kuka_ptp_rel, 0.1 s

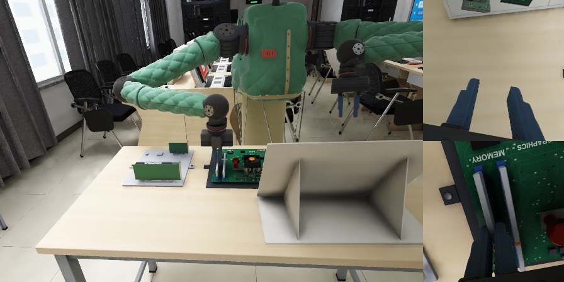R joints 52 62 -64 121 -110 92 -120, 631 -321 851, 0 -1 -100, 10 99 -1, 5. L joints 91 51 -94 135 -115 81 -117, 618 133 1006, 39 -8 -92, -38 -92 -8, 34. Torso joints 673. Base. Camera 1452 -335 1325, -90 -1 -43, 2 100 -5

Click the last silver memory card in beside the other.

R: PTP_REL {A1 -0.03, A2 -0.03, A3 -0.03, A4 -0.06, A5 -0.05, A6 -0.04, A7 -0.02}
R: GRIP(0.0)
